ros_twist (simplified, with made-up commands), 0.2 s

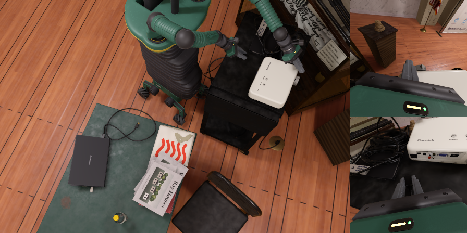R 524 73 371, 63 44 -64, 58 -81 1, 22. L 850 149 433, 80 -4 -59, -5 -100 0, 0. Base. Camera 807 -934 1819, -23 27 -93, 78 63 -1

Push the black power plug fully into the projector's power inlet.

right_twist: {linear: {x: 0.119, y: 0.052, z: -0.012}, angular: {x: 0.09, y: -0.13, z: -0.84}}
right_gripper: {position: 0.000}
left_twist: {linear: {x: -0.001, y: 0.005, z: -0.048}, angular: {x: 0.00, y: 0.00, z: 0.00}}
left_gripper: {position: 0.000}
cmd_vel: {linear: {x: 0.000, y: 0.000}, angular: {z: 0.00}}
